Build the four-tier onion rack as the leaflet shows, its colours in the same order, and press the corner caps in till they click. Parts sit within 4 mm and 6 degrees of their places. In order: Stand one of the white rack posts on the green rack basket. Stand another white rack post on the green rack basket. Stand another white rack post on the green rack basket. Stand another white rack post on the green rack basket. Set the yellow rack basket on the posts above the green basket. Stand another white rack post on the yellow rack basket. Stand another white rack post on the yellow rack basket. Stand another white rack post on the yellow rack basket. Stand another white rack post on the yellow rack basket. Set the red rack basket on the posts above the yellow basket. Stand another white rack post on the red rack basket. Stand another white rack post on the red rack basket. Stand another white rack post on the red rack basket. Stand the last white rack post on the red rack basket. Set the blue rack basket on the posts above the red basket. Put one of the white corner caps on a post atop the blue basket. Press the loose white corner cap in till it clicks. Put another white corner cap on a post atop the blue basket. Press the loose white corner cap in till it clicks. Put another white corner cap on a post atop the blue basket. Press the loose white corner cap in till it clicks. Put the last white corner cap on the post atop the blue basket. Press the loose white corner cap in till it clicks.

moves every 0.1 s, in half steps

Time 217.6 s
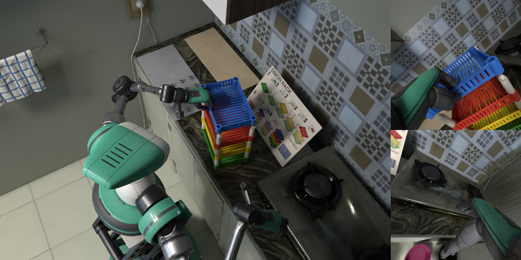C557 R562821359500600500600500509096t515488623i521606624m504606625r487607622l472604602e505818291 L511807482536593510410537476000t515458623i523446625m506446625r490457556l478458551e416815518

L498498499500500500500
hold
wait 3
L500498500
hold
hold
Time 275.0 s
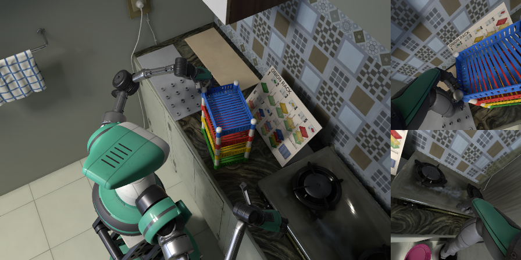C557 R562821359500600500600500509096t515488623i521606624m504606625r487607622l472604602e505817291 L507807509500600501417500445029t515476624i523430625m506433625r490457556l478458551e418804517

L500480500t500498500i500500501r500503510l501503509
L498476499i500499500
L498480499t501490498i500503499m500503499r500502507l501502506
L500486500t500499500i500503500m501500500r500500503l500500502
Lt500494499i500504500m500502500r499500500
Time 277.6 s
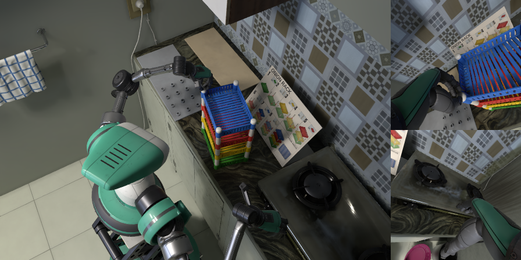C557 R562821358500600500600500509096t515488623i521606624m504606625r487607622l472604602e505817291 L507804509502600502416503445007t515465624i524441625m506445623r490460566l478461560e419804517

L500508500t500495499i499504499m500497502r500500499l500500499
L500486500i499503499r500500498l501500498
L500470500t500505501i500494501m500491503
L494456498t499522502i501478502m500479502r500500501l501500500
L471452499t500533502i501469501m500471501l500500502
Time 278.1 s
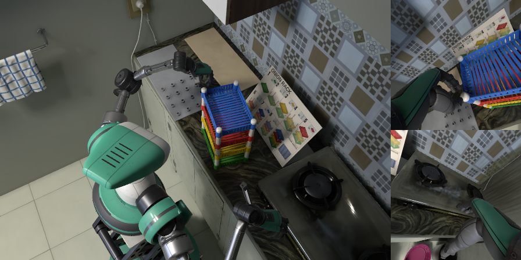C557 R562821359500600500600500509096t515488623i521606624m504606625r487607622l472604602e505817291 L506797509500600501416500445028t515473625i524431627m506429626r490460565l479461558e421801516

L444454503t500528500i500474499m500476499
L422468506m500487499e438482505
L411484508e419488507
L411492508i500499500e421500505
L419492507
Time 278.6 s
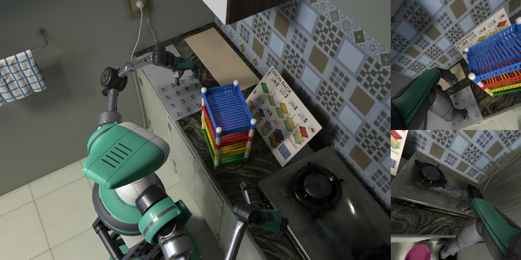C557 R562820359500600500600500509096t515488623i521606624m504606625r487607622l472604602e505818291 L488791510501600501416501445070t515495624i524411625m506411625r490460566l479461560e406798517

L439496503
L459498503
L480498501
hold
hold
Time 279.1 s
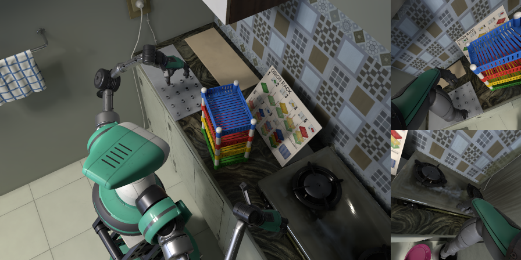C557 R562821359500600500600500509096t515488623i521606624m504606625r487607622l472604602e505818291 L478791510500600501416501445070t515496624i524411625m506411625r490460566l479461560e398800517

hold
hold
hold
hold
hold
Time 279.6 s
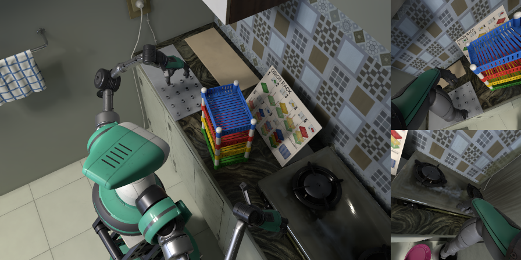C557 R562821359500600500600500509096t515488623i521606624m504606625r487607622l472604602e505818291 L478791510500600501416501445070t515496624i524411625m506411625r490460566l479461560e398799517

hold
hold
hold
hold
hold
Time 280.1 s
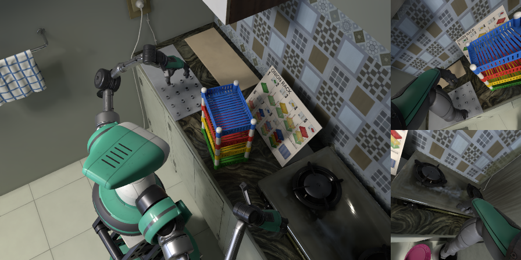C557 R562821359500600500600500509096t515488623i521606624m504606625r487607622l472604602e505818291 L478791510500600501416501445070t515496624i524411625m506411625r490460566l479461560e398799517

done
